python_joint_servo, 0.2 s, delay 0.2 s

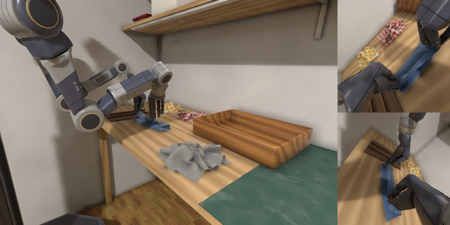R joints -26 28 30 88 23 -98 -64, 489 -62 829, 1 4 -100, 37 93 4, 0, tips 15 39 125, 22 49 125, 7 50 127, -13 47 122, -28 49 109. L joints -10 23 -4 96 -1 -94 6, 486 107 821, -22 2 -97, -97 14 22, 0, tips 17 -45 125, 22 -56 127, 6 -47 125, -13 -47 122, -28 -48 110. Torso joints 554. Base. Camera 74 -766 1070, 56 78 -27, 81 -58 1
right.servo_j([-0.461, 0.488, 0.526, 1.541, 0.404, -1.708, -1.119])
right.gripper.move(0.000)
right.move_thumb(0.015, 0.039, 0.125)
right.move_index(0.022, 0.049, 0.125)
right.move_middle(0.007, 0.050, 0.127)
right.move_ring(-0.013, 0.047, 0.122)
right.move_little(-0.028, 0.049, 0.109)
left.servo_j([-0.169, 0.393, -0.068, 1.673, -0.009, -1.643, 0.099])
left.gripper.move(0.000)
left.move_thumb(0.017, -0.045, 0.125)
left.move_index(0.022, -0.056, 0.127)
left.move_middle(0.006, -0.047, 0.125)
left.move_ring(-0.013, -0.047, 0.122)
left.move_little(-0.028, -0.048, 0.110)
torso.move(0.554)
base.move(0.000, 0.000, 0.000)

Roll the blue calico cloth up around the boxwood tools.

right.servo_j([-0.472, 0.442, 0.531, 1.554, 0.423, -1.680, -1.127])
right.move_thumb(0.018, 0.069, 0.110)
right.move_index(0.019, 0.032, 0.117)
right.move_middle(0.005, 0.039, 0.120)
left.servo_j([-0.172, 0.382, -0.069, 1.654, -0.008, -1.655, 0.103])
left.move_thumb(0.019, -0.077, 0.110)
left.move_index(0.020, -0.035, 0.118)
left.move_middle(0.005, -0.040, 0.121)
left.move_ring(-0.013, -0.048, 0.122)
